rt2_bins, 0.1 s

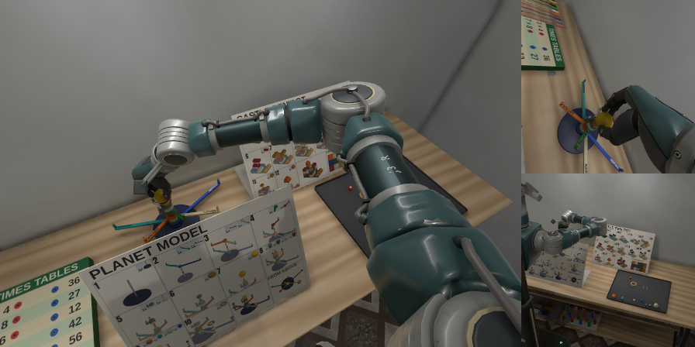R 575 53 175, -1 -1 -100, 70 71 -1, 25, tips 15 25 124, 24 65 125, 5 66 125, -10 43 56, -22 42 51. Base. Head -24 50. Camera 126 -33 704, 59 -26 -77, -41 -91 0

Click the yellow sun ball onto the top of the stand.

0 128 128 127 128 128 128 224 127 115 131 129 134 130 128 134 130 128 128 128 128 128 128 128 128 128 128 128
